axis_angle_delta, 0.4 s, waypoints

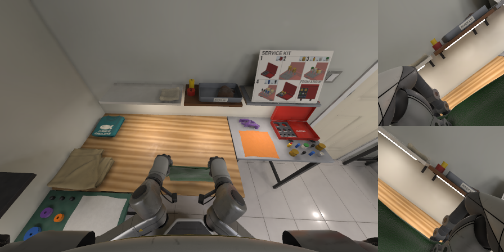R 394 -110 257, 42 0 -91, 91 0 42, 0, tips 16 38 135, 26 54 136, 4 55 136, -11 51 131. L 405 99 257, 42 -5 -91, -90 10 -42, 1, tips 16 -38 135, 26 -55 136, 6 -55 137, -11 -51 131. Base. Head 0 48. Camera 130 0 848, 67 0 -74, 0 -100 0

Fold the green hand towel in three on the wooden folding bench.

right position: 0.1 -0.1 -0.1; rotation: -0.05 1.00 0.02 0.3; gripper: 0.0; thumb: 0.7 4.8 -2.6; index: -0.8 -2.6 -1.4; middle: 0.1 -1.5 -0.8; ring: 0.0 0.0 0.0
left position: 0.1 0.0 -0.1; rotation: 0.01 1.00 -0.01 0.3; gripper: 0.0; thumb: 0.7 -4.6 -2.5; index: -0.9 2.8 -1.5; middle: -0.1 1.7 -1.0; ring: 0.0 0.0 0.0
base: 0.0 0.0 0.0
